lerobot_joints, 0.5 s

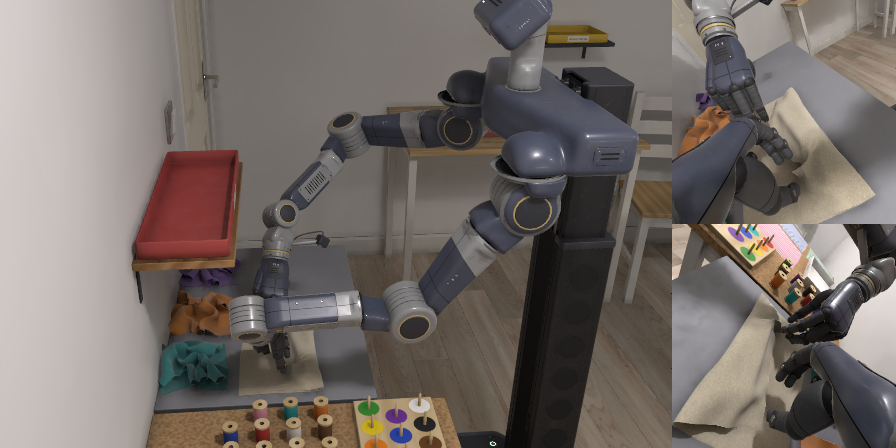R joints 29 74 -109 71 112 -36 -63, 527 -37 46, 14 2 -99, 7 100 3, 34, tips 15 22 125, 24 71 125, 7 72 125, -10 40 66, -22 39 60. L joints -4 43 13 49 31 -105 -86, 512 103 40, -22 -5 -97, -1 100 -5, 30, tips 15 -24 124, 23 -69 125, 6 -70 125, -10 -40 66, -21 -38 59. Torso joints 579. Base. Camera 508 1289 942, -8 -89 -44, -100 9 0
{"right_j1.pos": 29.3, "right_j2.pos": 74.3, "right_j3.pos": -109.0, "right_j4.pos": 70.9, "right_j5.pos": 112.4, "right_j6.pos": -36.4, "right_j7.pos": -63.5, "right_grip.pos": 36, "right_thumb_x.pos": 15.2, "right_thumb_y.pos": 22.3, "right_thumb_z.pos": 124.7, "right_index_x.pos": 23.5, "right_index_y.pos": 71.4, "right_index_z.pos": 125.5, "right_middle_x.pos": 6.6, "right_middle_y.pos": 71.6, "right_middle_z.pos": 125.1, "right_ring_x.pos": -9.9, "right_ring_y.pos": 40.0, "right_ring_z.pos": 66.0, "right_little_x.pos": -21.6, "right_little_y.pos": 39.3, "right_little_z.pos": 59.9, "left_j1.pos": -3.6, "left_j2.pos": 43.2, "left_j3.pos": 12.8, "left_j4.pos": 48.9, "left_j5.pos": 31.3, "left_j6.pos": -104.5, "left_j7.pos": -86.1, "left_grip.pos": 31, "left_thumb_x.pos": 14.6, "left_thumb_y.pos": -24.5, "left_thumb_z.pos": 124.4, "left_index_x.pos": 23.5, "left_index_y.pos": -69.3, "left_index_z.pos": 125.2, "left_middle_x.pos": 6.2, "left_middle_y.pos": -69.5, "left_middle_z.pos": 125.1, "left_ring_x.pos": -10.0, "left_ring_y.pos": -39.8, "left_ring_z.pos": 66.3, "left_little_x.pos": -21.2, "left_little_y.pos": -38.5, "left_little_z.pos": 59.3, "t1.pos": 579.1, "forward.pos": 0.0, "left.pos": 0.0, "turn_left.pos": 0.0}

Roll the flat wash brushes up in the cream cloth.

{"right_j1.pos": 27.3, "right_j2.pos": 73.4, "right_j3.pos": -104.9, "right_j4.pos": 62.2, "right_j5.pos": 117.4, "right_j6.pos": -44.2, "right_j7.pos": -71.8, "right_grip.pos": 42, "right_thumb_x.pos": 15.1, "right_thumb_y.pos": 18.8, "right_thumb_z.pos": 124.7, "right_index_x.pos": 23.5, "right_index_y.pos": 74.1, "right_index_z.pos": 125.5, "right_middle_x.pos": 6.6, "right_middle_y.pos": 74.2, "right_middle_z.pos": 125.2, "right_ring_x.pos": -9.9, "right_ring_y.pos": 39.9, "right_ring_z.pos": 66.0, "right_little_x.pos": -21.4, "right_little_y.pos": 39.3, "right_little_z.pos": 60.0, "left_j1.pos": -2.3, "left_j2.pos": 43.8, "left_j3.pos": 12.3, "left_j4.pos": 50.5, "left_j5.pos": 31.0, "left_j6.pos": -100.2, "left_j7.pos": -90.8, "left_grip.pos": 41, "left_thumb_x.pos": 15.0, "left_thumb_y.pos": -19.3, "left_thumb_z.pos": 124.4, "left_index_x.pos": 23.5, "left_index_y.pos": -73.9, "left_index_z.pos": 125.2, "left_middle_x.pos": 6.2, "left_middle_y.pos": -73.8, "left_middle_z.pos": 125.0, "left_ring_x.pos": -10.0, "left_ring_y.pos": -39.9, "left_ring_z.pos": 66.3, "left_little_x.pos": -21.2, "left_little_y.pos": -38.9, "left_little_z.pos": 59.1, "t1.pos": 579.7, "forward.pos": 0.0, "left.pos": 0.0, "turn_left.pos": 0.0}
